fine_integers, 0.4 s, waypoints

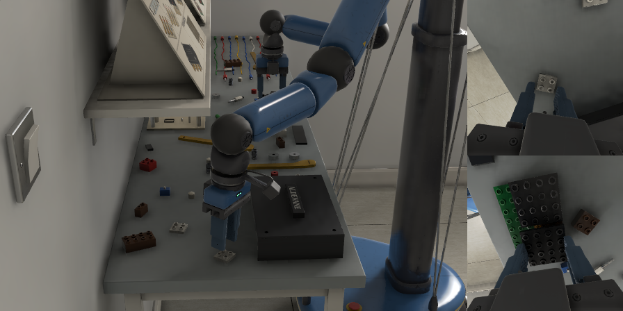R 313 -182 839, 0 0 -100, 100 0 0, 56. L 483 615 827, 7 -1 -100, -58 -82 -3, 31. Base. Camera 509 1688 1505, -4 -91 -42, -100 4 -1
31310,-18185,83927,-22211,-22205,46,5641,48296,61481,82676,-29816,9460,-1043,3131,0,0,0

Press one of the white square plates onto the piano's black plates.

31284,-18279,83965,-22206,-22194,59,4545,48463,61461,82074,-29842,9734,-49,3131,60,8,-1
